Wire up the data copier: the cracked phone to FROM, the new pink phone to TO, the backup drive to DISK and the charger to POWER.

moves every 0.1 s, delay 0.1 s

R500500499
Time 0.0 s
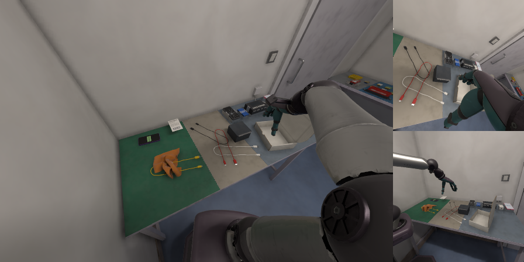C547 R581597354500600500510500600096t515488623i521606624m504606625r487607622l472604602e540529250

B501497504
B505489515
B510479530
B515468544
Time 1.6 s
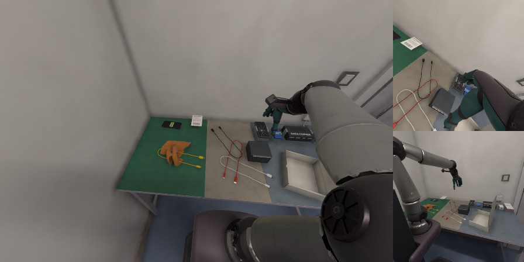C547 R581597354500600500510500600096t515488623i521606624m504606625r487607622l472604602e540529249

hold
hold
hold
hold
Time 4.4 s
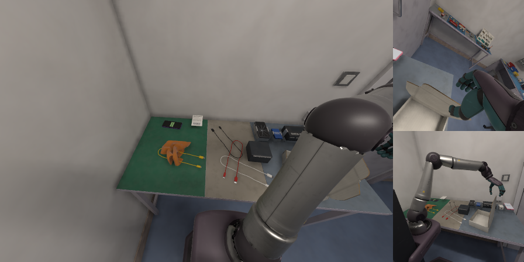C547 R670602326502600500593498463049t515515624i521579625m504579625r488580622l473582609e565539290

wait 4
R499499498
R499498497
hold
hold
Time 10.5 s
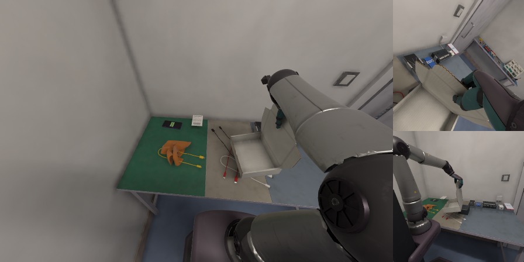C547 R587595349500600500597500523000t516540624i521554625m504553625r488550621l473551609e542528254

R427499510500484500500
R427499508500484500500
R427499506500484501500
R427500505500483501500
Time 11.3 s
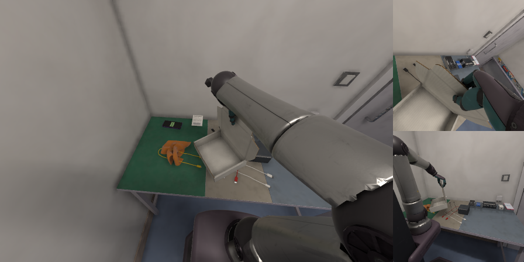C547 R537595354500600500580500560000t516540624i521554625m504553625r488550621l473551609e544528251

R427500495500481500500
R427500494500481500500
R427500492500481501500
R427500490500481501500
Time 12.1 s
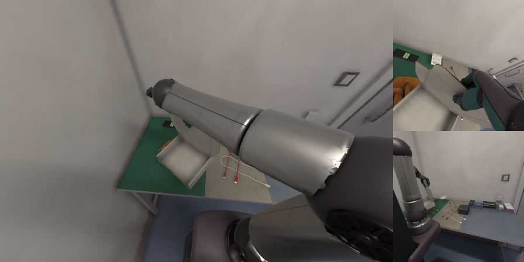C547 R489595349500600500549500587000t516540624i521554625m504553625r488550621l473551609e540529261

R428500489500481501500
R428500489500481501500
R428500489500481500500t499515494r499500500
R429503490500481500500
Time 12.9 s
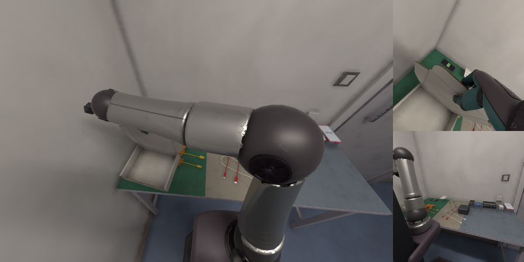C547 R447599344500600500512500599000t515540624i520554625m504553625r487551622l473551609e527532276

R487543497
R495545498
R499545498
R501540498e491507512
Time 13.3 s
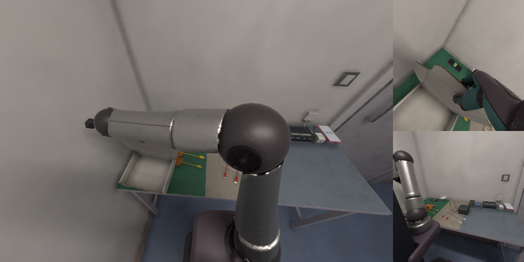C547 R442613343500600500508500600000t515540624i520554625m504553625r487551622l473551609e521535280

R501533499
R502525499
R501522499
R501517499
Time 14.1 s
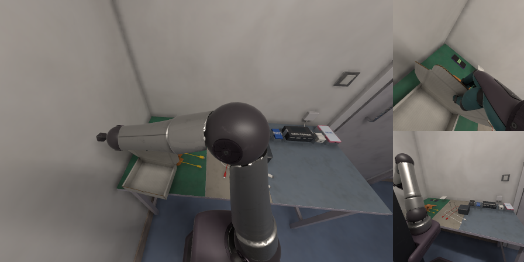C547 R442627343500600500508500600000t515540624i521554625m504553625r487551622l473551609e517537285

hold
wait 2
R502499499r501498499
hold
hold
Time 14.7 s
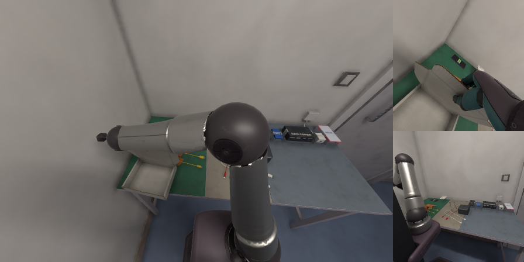C547 R442627343500600500508500600000t515540624i520554625m504553625r487551622l473551609e517537285

R502499499t499508497i500495498m500498499r500499500
Rt499500500i500499500m500499500r499500500
Rt500498500i500502500m500502500r500503500l500502500
Rt500496500i500504500m500505500r500505500l500505500
Rt500490500i500511500m500511500r500511500l499515500
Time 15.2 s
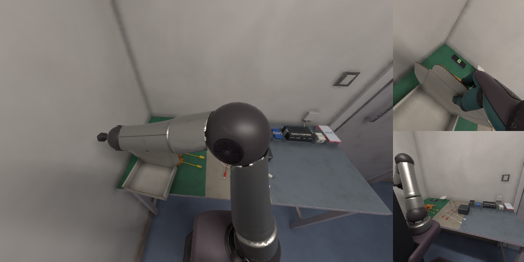C547 R443627343500600500508500600002t515538624i521556625m504554625r487552621l473552609e518537284

Rt500484500i500518499m500516500r500514500l499520501
Rt500487500r501511500
Ri500506500r500511500l501509500
Rm500503501r500507500
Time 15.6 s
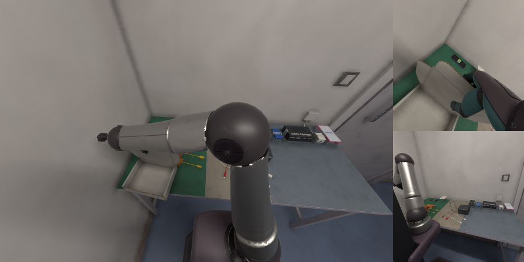C547 R443627343500600500508500600032t515524624i521573624m504570625r488566622l472571610e518537284

hold
Rt500497500i500502500m500504500r500504500l500504500
R501498499m500503500
hold
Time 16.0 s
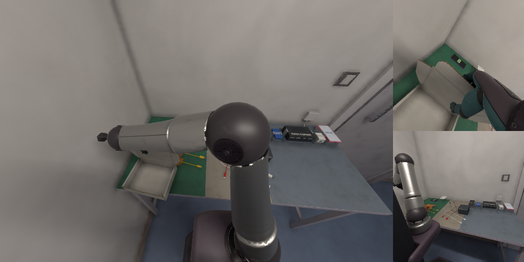C547 R443627343500600500508500600037t515521624i521573625m504573625r487573622l473575609e518537284

Rr500501500
R501496499
R501491499
R501481499
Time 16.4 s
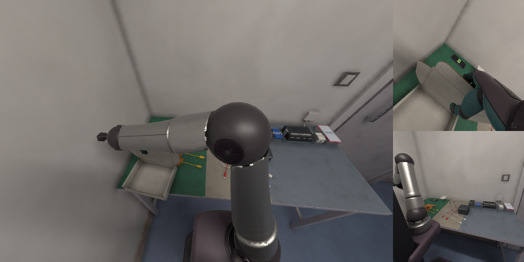C547 R443627343500600500508500600039t515520624i521574625m504574625r487575622l473577609e518537284

R501469499
R501458499
R501452499
R501453499
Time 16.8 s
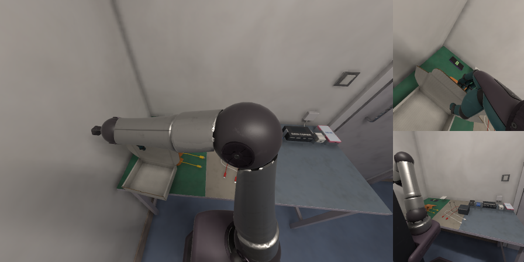C547 R443617343500600500508500600039t515520624i521574625m504574625r487575622l473577609e520536282

R501459499
R501470499
R501482499
hold
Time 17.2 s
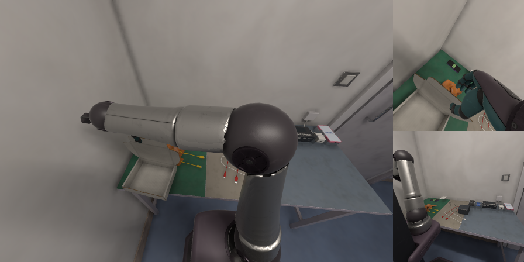C547 R442605343500600500508500600039t515520624i521574625m504574625r487575622l473577609e523534280

hold
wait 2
Rt500499501i500502501m500499500
Rt500492502i499509502m500490495r500495498l500499500
Rt500481501i497520501m501478480r501481487l503485496
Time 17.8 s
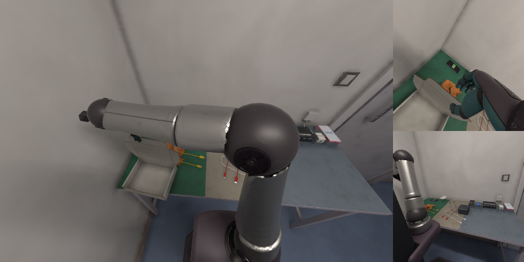C547 R442604343500600500508500600041t515519625i521576626m504574625r487575622l473577609e523534279

Rt500474499i495526498m502472461r502466464l506467481
Rt500476497i495521497m502481457r503472455l506464460
Ri497512497m501493472r501486464l503479458
Rl501495473
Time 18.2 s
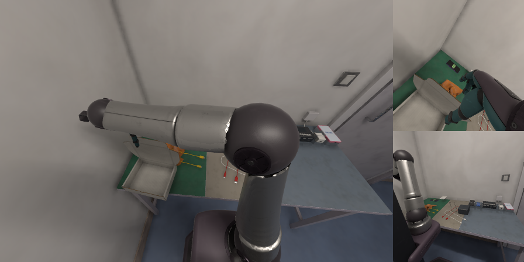C547 R442604343500600500508500600067t515491624i515604624m506544581r490540580l478539580e523534279

Rm500500496r500500495l500501489
Rr501500498l500501497
Rr501500498l500501497
Rr500501496
hold
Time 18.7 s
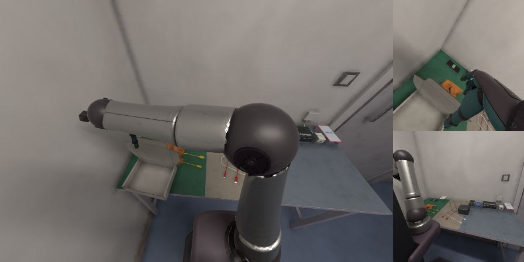C547 R442604343500600500508500600072t515488623i515606623m506544574r490539570l479539561e523534279

R503499500t500511502i500490502
R511500505t500516500i500482498
R522502511500501500500t500515499i500483497
R536504519500502500500t500511494i500486488
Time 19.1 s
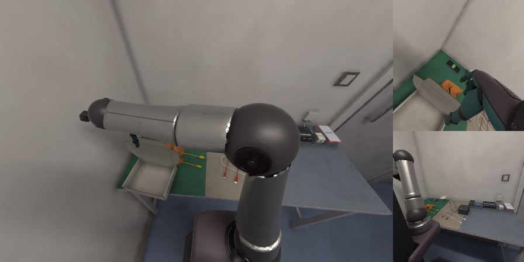C547 R443604343500600500508500600057t515497625i515595625m506544574r490540566l478539560e523534279

R548504526t501511487i501488485
R556505531501503501500t501510485i501490488
R560506533t501511488i502491494
R561507534501503501500t501512494i501491499
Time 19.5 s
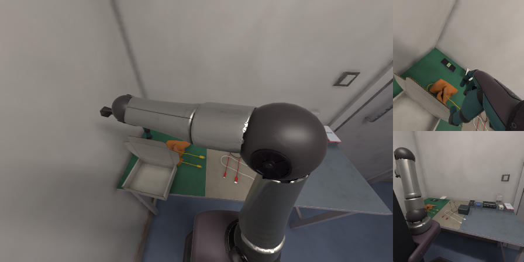C547 R458606352500600500510500599030t516514610i516576608m506544574r490540566l478539560e531531275

R562507534t501510498i501495500
R562508534501503500500t501510499i500495500
R563509533501503500500t500501500i500499499
R563512532501503500500t499497499i500496498m500500499r500500498l500500499
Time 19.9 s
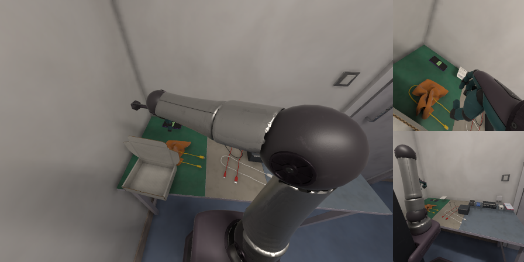C547 R475608362499600501513499599016t517526607i517569608m506544574r490540566l478539560e535531273

R563516530501503501500t500499500i500497500m500499500r500500499l501500500
R562520528t500503500
R562523526500503500500t501504500m500500501r500500501l500500501
R561527524500503500500t500501499i500498499
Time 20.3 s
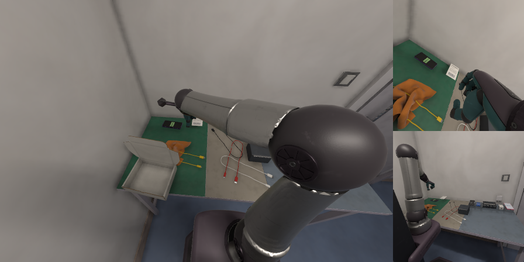C547 R495613373498600502516499599013t517526606i517565608m506543574r490540565l479539559e538530273

R560530522501503500500t500504498i501494498m500501498r500501498l500500499
R559535519501503501500t500501500i500498500m500501500r500501500l501500500
R558538516t501504499i501496499m500500498r500500498l501500498
R557540515500503500500t500500501i499503501m500500501r500500501l500500501
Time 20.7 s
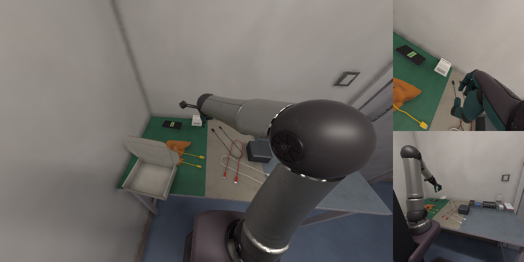C547 R514622381498600502519499598008t517530605i518562607m506544573r490541565l479539559e540531278

R556541513500503500500t500499501
R556542513i499503501e513510529
R556543512501503500500e515512531
R556543512e516514533
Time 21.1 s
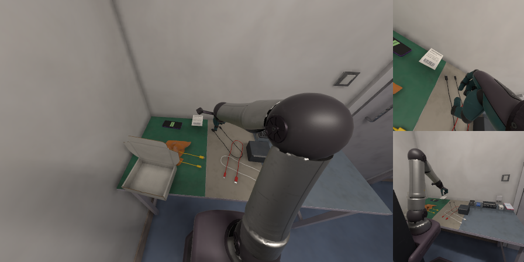C547 R532636386498600501522499598009t517530606i518564608m506544574r490541566l479539560e542534286

R555543512501503501500e515516534
R554543512
R555543513500503500500
R555543513500503500500
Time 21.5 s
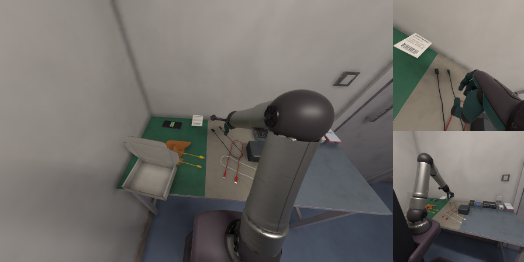C547 R549650390497600502524499597010t517529606i518564608m506544574r490541566l479539560e548539296

R555543512
R554542512501502500500
R550540511501502500500
R539537508
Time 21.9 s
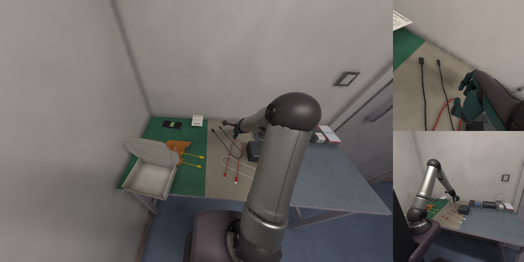C547 R567664394497600502527499596010t517529606i518564608m506544574r490541566l479539560e556547307

R526531505
R513521502
R506511500500501500500
hold
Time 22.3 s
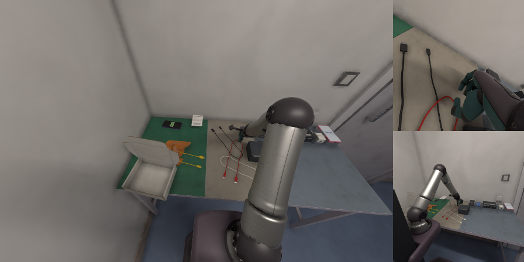C547 R577675397497600502528499596010t517529606i518564608m506544574r490541566l479539560e561555315

hold
hold
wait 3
R499499500
hold
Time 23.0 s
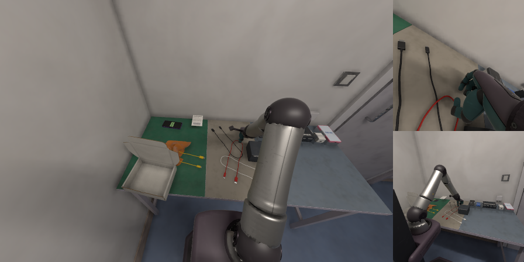C547 R577676397497600502529499596010t517529606i518564608m506544574r490541566l479539560e561555316

hold
R500500499
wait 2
R499501499500499500500t500501499i500499499
R498503498499498500500t501505498i501496498m500500499r500500499l500500498
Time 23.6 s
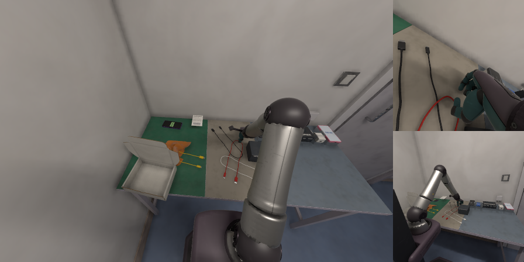C547 R577676397497600502529499596010t517529606i518564608m506544574r490541566l479539560e560555316

R497504498498496501500t500502500i500498500m500499500r500499500l500500499
R497505498497495501500t501504499i501496499m500500498r500500498l500500498
R497505499497495501500t501507498i501494498m500500497r500500497l501500497
R497506499498495501500t500501500i500499500m500500501r500500501l501500501
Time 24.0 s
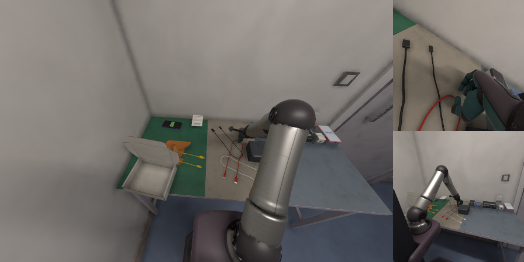C547 R576678397496600500525501597004t518533605i518561607m506543573r490540565l478539558e564556315

R497506499498496501500t499497502i499503502m500500502l500500502
R498506498r500500502l500500502
R499505499m500500501l500500501
R499505499500499500500t500499500
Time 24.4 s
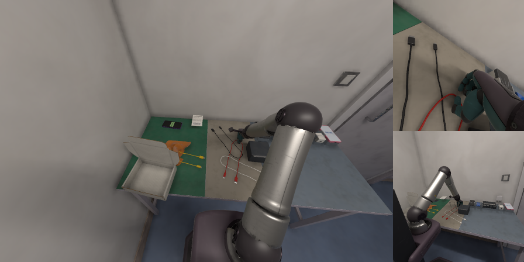C547 R575680396496600497521504598005t517532606i518562608m506543574r490540566l479539559e570558315

R500506499
R500506499
R500506499
R500507498
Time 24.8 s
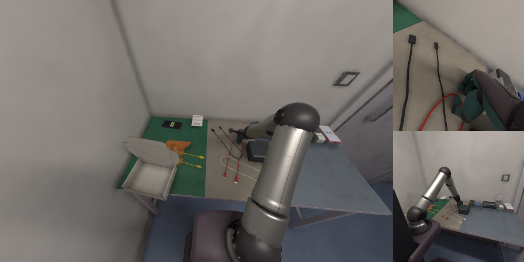C547 R575682397496600497520503598005t517532606i518562607m506543574r490540566l479539560e569559316

R500499499
hold
hold
R500499498
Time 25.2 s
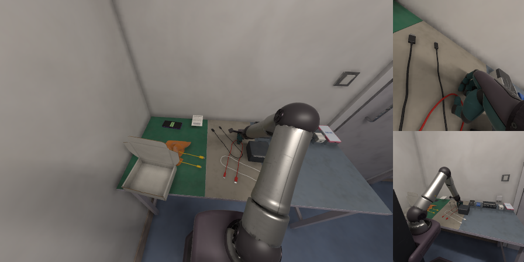C547 R575681397496600497520503598005t517532606i518561607m506543574r490540566l479539560e570560316

Ri500502501
hold
Rt500505500i500496500
R499500499
Ri500495500
Ri501495500
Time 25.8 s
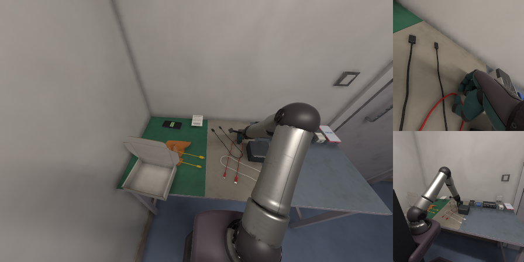C547 R575681397496600497520504598001t517535606i518560608m506543574r490540566l479539560e570559316

Ri501495500
Rt500499500i501495500
Rt500496500i500495500
Ri500496500
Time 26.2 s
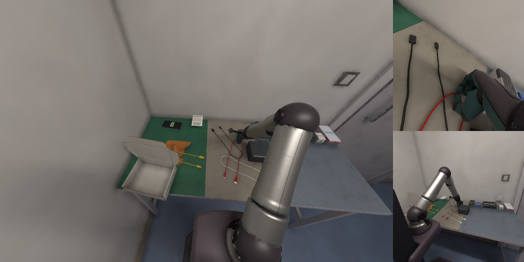C547 R575681397496600497520504598000t517537606i519554608m506543574r490540566l479539560e569559316

Ri500496499
Rt500501500i500499500
Rt501509496i501493495m500500498r500500499l500500499
Rt502518490i503486489m500500497r500500497l500500497
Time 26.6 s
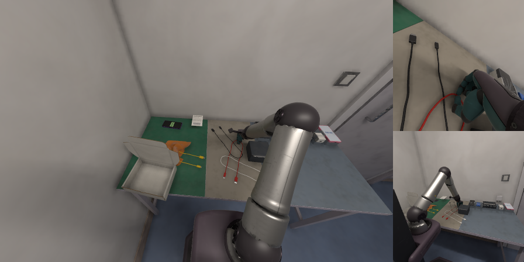C547 R575682396496600497520504598000t517534606i519550607m506543574r490540566l479539560e569559316

Rt503525483i504479482m500500497l501500497
Rt503525483m500500497r500500497
Rm500500497r500500497l501501498
Rt504525482i505479481m500500497l501500498
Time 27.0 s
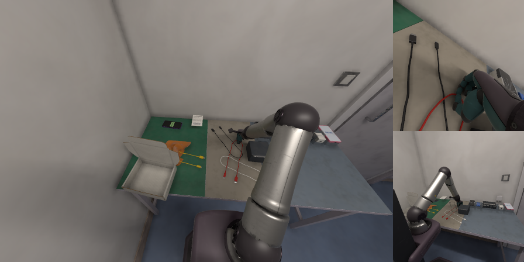C547 R575682396496600497520504598000t518537606i520549607m507543571r490540563l479539557e569559316

Rt504526482i505478480m500500497r500500497l500500498
R500494499m500500497r500500497l500500498
R501488500t504526481m500500497l500500498
R502479503i506478479m500500497r500501498l500501498
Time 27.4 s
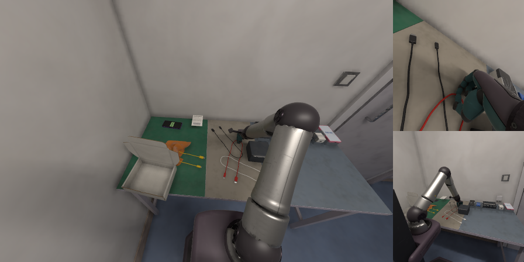C547 R575681396496600497520504598000t517538607i520549608m507543567r490540559l479540554e569559316

R503474508m500501498l500501498
R503470512m500501498r499501498
R503471513r499501499l500501499
R502478510m500501499
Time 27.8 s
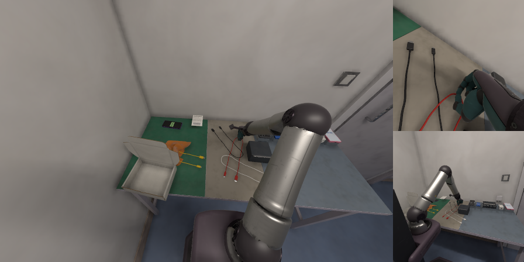C547 R575674399496600497520504598000t517538607i519549608m507544564r490541557l479541552e573557312

R501487505r500502499
hold
R500497500
hold
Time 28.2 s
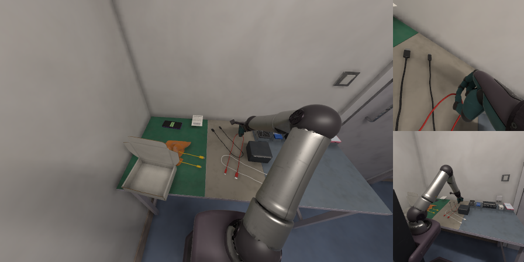C547 R576669401496600497520504598000t517538607i519549608m507545563r490543556l478542551e576556310

hold
R503491506
R505483514
R507474522
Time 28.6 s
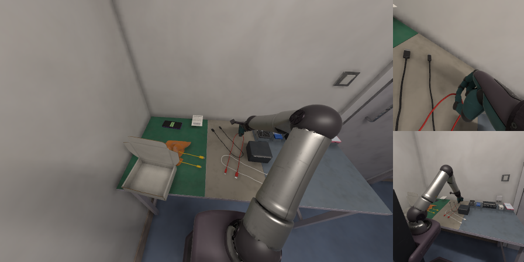C547 R576668402496600497520504598000t517538607i519549608m507545563r490543556l478542551e576556310

R507469526
R508464526
R507461523
R506455518
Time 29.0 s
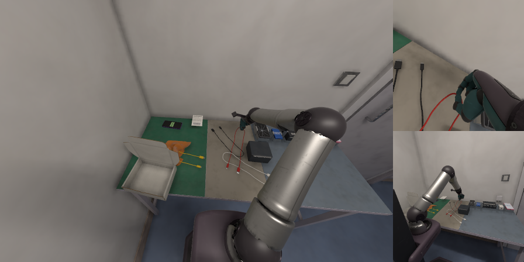C547 R578659409496600497520504598000t517538607i519549608m507545563r490543556l478542551e580558309

R505451512
R503447505e502490487
R501445499e501487484
R500445495e499485482
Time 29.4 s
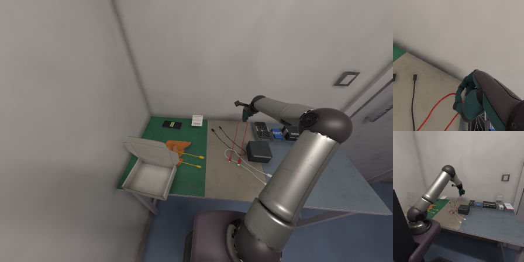C547 R580645414496600497520504598000t517538607i519549608m507545563r490543556l478542551e581557307

R499444493e497484482
R499444491e495485482
R499444490e494485482
R498445488e494485482
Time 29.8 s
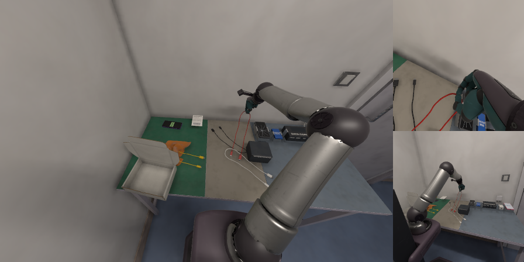C547 R580627413496600497520504598000t517538607i519549608m507545563r490543556l478542551e580552301

R498444486
R498442482
R498439479
R497437475
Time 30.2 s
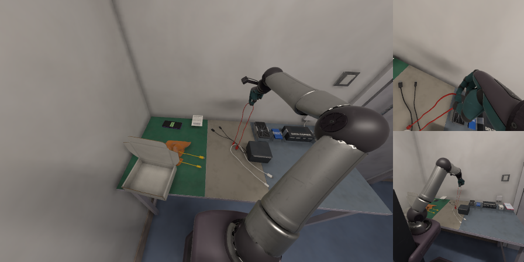C547 R580609409496600497520503598000t517538607i519549608m507545563r490543556l478542551e578546294

R497437472
R496438471
R497441471
R497448475e492490481
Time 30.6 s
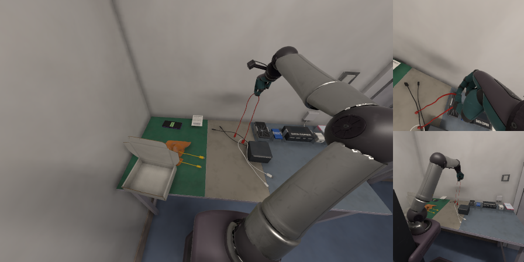C547 R579589401496600497520503598000t517538607i519549608m507545563r490543556l478542551e574540286

R498459479e494493486
R498474486e497497492
R499486492
hold
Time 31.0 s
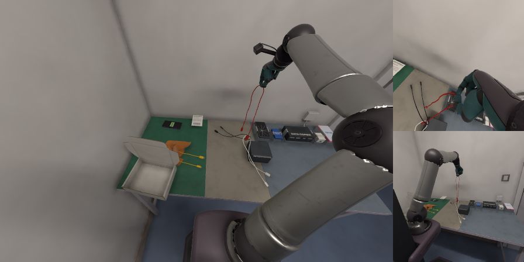C547 R578575394496600497520503598000t517538607i519549608m507545563r490543556l478542551e571537281

hold
hold
hold
hold
